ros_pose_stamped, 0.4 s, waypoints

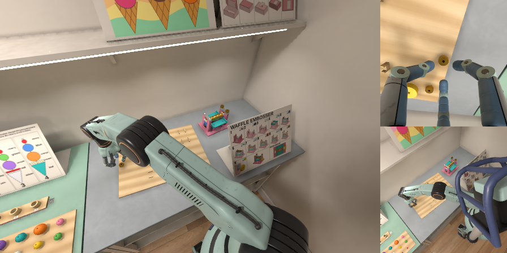R 563 370 75, 0 -1 -100, 37 93 -1, 38, tips 0 -27 147, 24 13 146, -24 14 146. Base. Camera 41 178 754, 63 -28 -72, -40 -91 0
pose: {position: {x: 0.5633, y: 0.3705, z: 0.0745}, orientation: {x: 0.187, y: 0.982, z: -0.003, w: 0.000}}
gripper: {position: 0.0384}
thumb: {thumb_x: 0.0000, thumb_y: -0.0269, thumb_z: 0.1468}
index: {index_x: 0.0237, index_y: 0.0133, index_z: 0.1462}
middle: {middle_x: -0.0238, middle_y: 0.0138, middle_z: 0.1464}
base: {forward: 0.0000, left: 0.0000, turn_left: 0.000}

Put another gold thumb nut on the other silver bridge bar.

pose: {position: {x: 0.5650, y: 0.3698, z: 0.0253}, orientation: {x: 0.180, y: 0.984, z: -0.001, w: 0.001}}
gripper: {position: 0.0386}
index: {index_x: 0.0236, index_y: 0.0136, index_z: 0.1463}
middle: {middle_x: -0.0237, middle_y: 0.0137, middle_z: 0.1461}
